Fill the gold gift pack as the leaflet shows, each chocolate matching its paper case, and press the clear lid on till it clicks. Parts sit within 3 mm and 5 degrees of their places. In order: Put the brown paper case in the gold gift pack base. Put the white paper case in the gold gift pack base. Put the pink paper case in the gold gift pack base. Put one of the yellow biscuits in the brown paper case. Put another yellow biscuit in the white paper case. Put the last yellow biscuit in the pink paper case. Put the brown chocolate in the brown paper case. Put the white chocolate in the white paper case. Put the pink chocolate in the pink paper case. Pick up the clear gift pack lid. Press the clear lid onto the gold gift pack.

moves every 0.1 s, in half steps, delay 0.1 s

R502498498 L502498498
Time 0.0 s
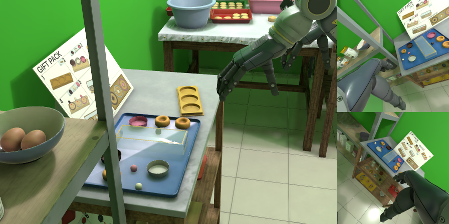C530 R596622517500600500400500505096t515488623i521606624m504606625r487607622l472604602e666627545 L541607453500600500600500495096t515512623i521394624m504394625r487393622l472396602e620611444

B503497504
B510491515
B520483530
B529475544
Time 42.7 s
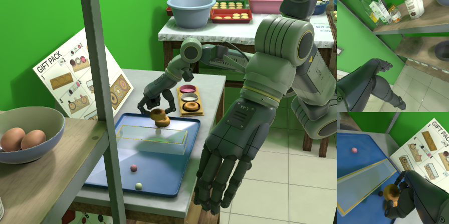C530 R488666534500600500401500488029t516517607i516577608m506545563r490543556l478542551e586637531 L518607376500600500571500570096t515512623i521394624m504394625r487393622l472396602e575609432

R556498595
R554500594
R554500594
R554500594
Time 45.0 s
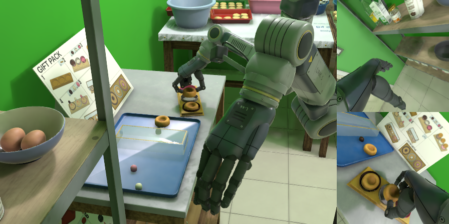C530 R515674583500600500401500488029t516517607i516577608m506545563r490543556l478542551e588637532 L517607376500600500571500570096t515512623i521394624m504394625r487393622l472396602e575609432

R502516499t500506498i501494498
Rt500502500i500498500
R503498498t500499500i500501500
Rt500497501i500502501
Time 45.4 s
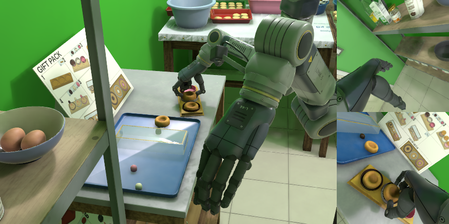C530 R515677583500600500401500488029t516517607i516577608m506545563r490543556l478542551e588637531 L517607376500600500571500570096t515512623i521394624m504394625r487393622l472396602e575609432

Rt499496503i499504503
R503498500t499496503m500499504r500499502l500499501
Rm500499506r500498506l500498505
R502494499r500499505l500498504
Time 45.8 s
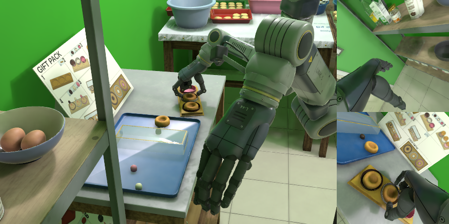C530 R515677583500600500401500488035t515513610i515581611m506545565r490542557l478541551e588637531 L517607376500600500571500570096t515512623i521394624m504394625r487393622l472396602e575609432

R499472496m500500506r500499503l501499506
R495452486500502500500i500499500m500500505r500498504
R478460459500510500500m500499505l501500504
R460480430500518500500l500500502
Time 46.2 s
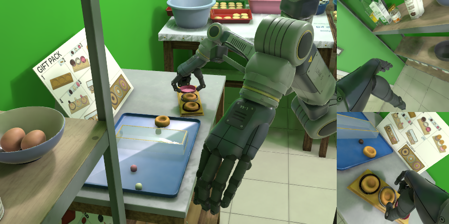C530 R513671581500600500400500490035t515512610i515581611m506544572r490540563l479539557e588637531 L517607376500600500571500570096t515512623i521394624m504394625r487393622l472396602e575609432

R451492417500522500500r500500502
R449496411500522500500m500500501l500500501
R449498411501522502500r500501501
R450498413500522503500r500501501
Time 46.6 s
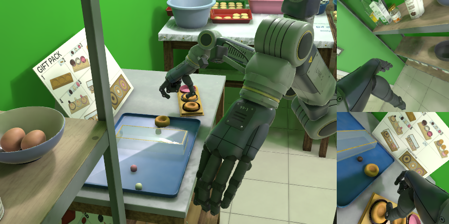C530 R502669562501600500400501506035t515512610i515581611m506543574r490539565l479539559e591638526 L517607376500600500571500570096t515512623i521394624m504394625r487393622l472396602e575609432

R451498417498520501500
R457500425500518500500
R469504446501514502500
R482508468500508503500
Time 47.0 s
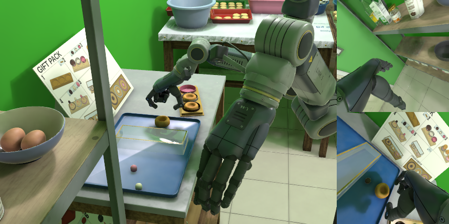C530 R491669546500600500402500520035t515512610i515581611m506543574r490540566l479539560e591638527 L517607376500600500571500570096t515512623i521394624m504394625r487393622l472396602e575609432

R495506486498504501500
hold
hold
hold
R501518502
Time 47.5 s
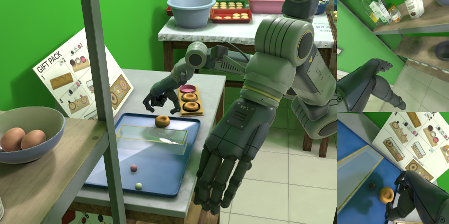C530 R490671543500600500403500523035t515512610i515581611m506543574r490540566l479539560e591638527 L518607376500600500571500570096t515512623i521394624m504394625r487393622l472396602e575609432

R500536500
R503540500
R503534500t501504496i501496496
R503520500t501505496i501495496
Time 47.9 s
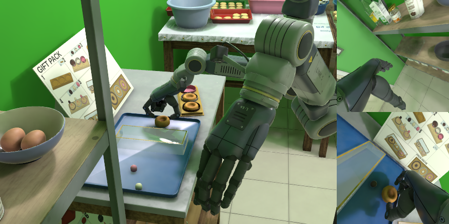C530 R489677543500600500403500523035t515512610i515581611m506543574r490540566l479539560e591638527 L517607376500600500571500570096t515512623i521394624m504394625r487393622l472396602e575609432

R503506500
Rt500504499i500497500
Rt500501500i501497500m500500499
Rt500504500i501495499m500500498r500500498l500500498
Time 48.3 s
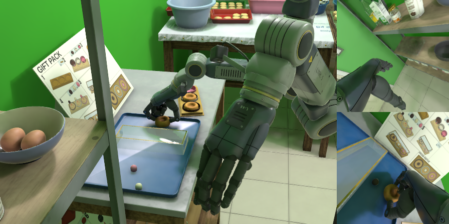C530 R490680543500600500403500523029t516517607i516577608m506543574r490540566l479539560e592638526 L517607376500600500571500570096t515512623i521394624m504394625r487393622l472396602e575609432

Rt500506499i501492498m500500497r500500497
Rm500500497l501500497
Rt500507498i501491497m500500497r500500497
Rm500500497r500500497l501501498
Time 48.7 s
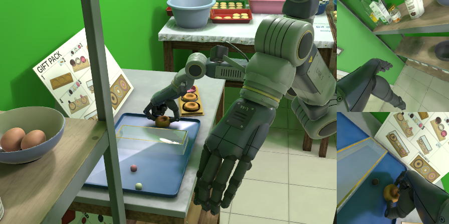C530 R490680543500600500403500523028t516516607i516576608m506543572r490540563l479539558e592638526 L517607376500600500571500570096t515512623i521394624m504394625r487393622l472396602e575609432

R502494499m500500497l501500498
R502488499m500500497r500500497l500500498
R502476499
R502464503m500500497r500500497l500500498
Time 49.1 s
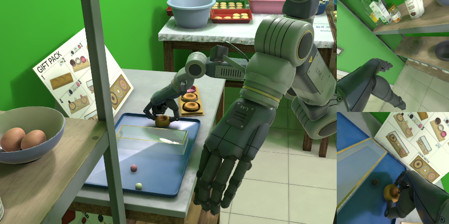C530 R490679543500600500403500523028t517517608i516577608m506543568r490540561l479540555e592638526 L517607376500600500571500570096t515512623i521394624m504394625r487393622l472396602e575609432

R509454520
R521452539m500500497r500501498l500501498
R531468564
R538488584
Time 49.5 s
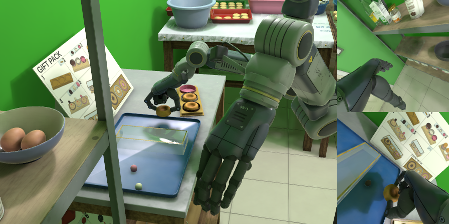C530 R491670547500600500403500523028t517517608i516577608m506543565r491540558l479540553e591638527 L517607376500600500571500570096t515512623i521394624m504394625r487393622l472396602e575609432

R542498593m500501499r499501499l500501499
R543498595
R543498595
R540498594m500501499r500502499
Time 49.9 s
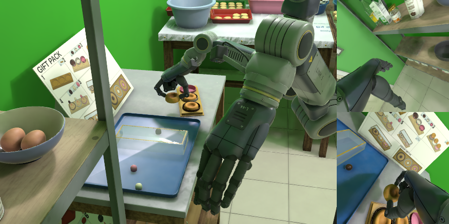C530 R500669567500600500403500523029t517517608i516577608m506544563r490541557l478541552e591638526 L518607376500600500571500570096t515512623i521394624m504394625r487393622l472396602e575609432

R540498594
R542498593
R541500589
R537504579
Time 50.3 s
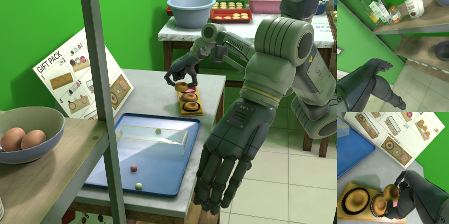C530 R509669587500600500403500523029t517517608i516577608m506545562r490543556l478542551e587637531 L517607376500600500571500570096t515512623i521394624m504394625r487393622l472396602e575609432

R525514553
R513524525
R506518508
hold
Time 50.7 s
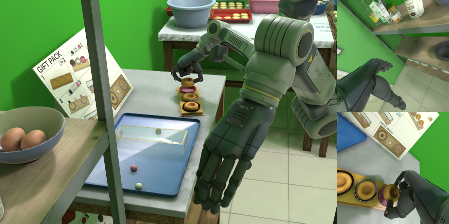C530 R514672600500600499403500523029t517517608i516577608m506545562r490543556l478542551e584637536 L517606376500600500571500570096t515512623i521394624m504394625r487393622l472396602e575609432

hold
hold
R503508498
R503518498
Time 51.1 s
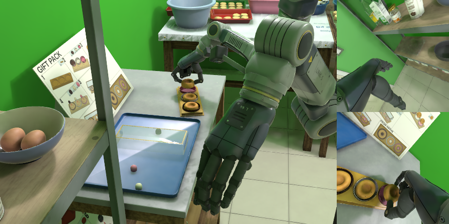C530 R514673600500600500403500523029t517517608i516577608m506545562r490543556l478542551e584637536 L517607376500600500571500570096t515512623i521394624m504394625r487393622l472396602e575609432

R502522499
R500518497t499505498i501493498
Rt500502500i501498500
R502498499t500499500i500501500
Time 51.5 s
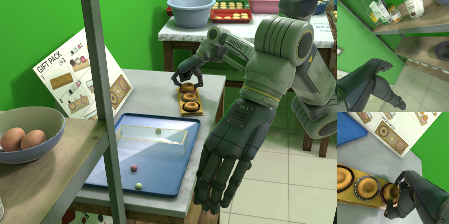C530 R514677600500600500403500523029t517517608i516577608m506545562r490543556l478542551e585637535 L517607376500600500571500570096t515512623i521394624m504394625r487393622l472396602e575609432

Rt500498501i500502500
Rt499496502i498504502
Rt499496503i499504503m500499505r500498504l500499501
Rm500498507r500499503l501498505
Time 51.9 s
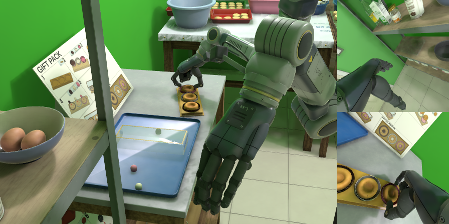C530 R514677600500600500403500523032t516515608i516579609m506545562r490543556l478542551e585637535 L517607376500600500571500570096t515512623i521394624m504394625r487393622l472396602e575609432

R503494498t499499501m500498508r500498507l500499504
R501470492m500500506r500500504l500499503
R496450481t501505496i501495496m500500505r500499506l500499505
R483458448t502512496i502488497r500499504l501499504
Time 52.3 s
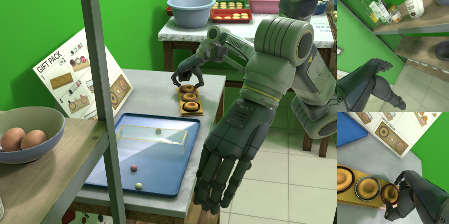C530 R514675599500600500403500523035t515512611i515581611m506543571r490541562l478540556e585637535 L517607376500600500571500570096t515512623i521394624m504394625r487393622l472396602e575609432

R469482414i502488497m500500502
R463494399t500504499i500500499
R463496396t500502499i500499499m500500499r500500499l500500499
R463498399t500499500i500497500m500500501r499500500l500500501
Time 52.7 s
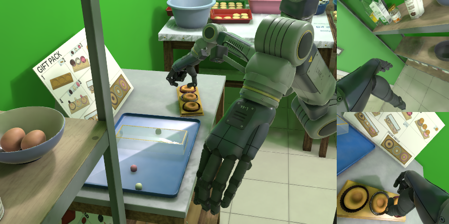C530 R507669583500600500403500523019t517523607i517570608m506543574r490540566l479539559e588637529 L517607376500600500571500570096t515512623i521394624m504394625r487393622l472396602e575609432

R463500399t500501500i500495501r500500501l500500501
R463498399t500502500i500499500m500500501r500500501l500500501
R463498399t500503499i500498499m500500499r500500499l500500499
R463498399t500502500i500499500m500501500r500500499l500500499
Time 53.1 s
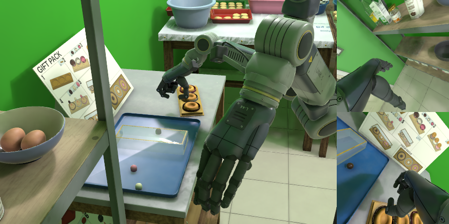C530 R499669561500600500403500523018t517523607i517569608m506543575r490540566l479539560e592638525 L517607376500600500571500570096t515512623i521394624m504394625r487393622l472396602e575609432

R462500399t500500499i500498500
R466498404t501502499i501496499m500500498r500500499l501500499
R469498412t501500500i500499500m500499500r500500501l501500500
R477504433t500503500i500497499m500500499r500500499l501500499
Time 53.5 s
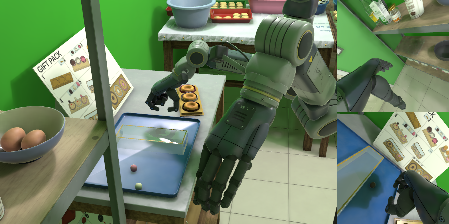C530 R490669539500600500403500523015t517525606i517567607m506544574r490540565l478539559e591638527 L517607376500600500571500570096t515512623i521394624m504394625r487393622l472396602e575609432

R485508459t500500501i500502501m500500501r500500501l500500501
R493506480
Ri500502501m500500501
hold
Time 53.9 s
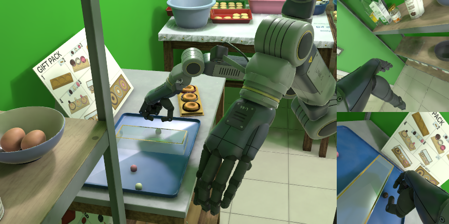C530 R486671529500600500403500523013t517527606i518567608m506543574r490540566l479539559e588637529 L517607376500600500571500570096t515512623i521394624m504394625r487393622l472396602e575609432

hold
R503500500
R503502500
R504518499
R504534499
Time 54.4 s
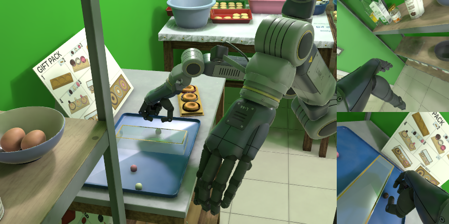C530 R486671529500600500403500523014t517526606i518567608m506543574r490540566l479539560e588637529 L517607376500600500571500570096t515512623i521394624m504394625r487393622l472396602e575609432

R503540498
R502534499t500504500i500495500
R503520500t500510500
R503506500t500510500i500495500
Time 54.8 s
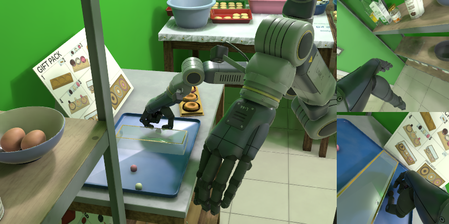C530 R486679529500600500403500523013t517527606i518567608m506543574r490540566l479539560e589638528 L517607376500600500571500570096t515512623i521394624m504394625r487393622l472396602e575609432

Rt500502500i501495500
Rt500499500i501495500
Rt500495499i500498499
Rt500500498i500498498m500500498r500501498l500501498
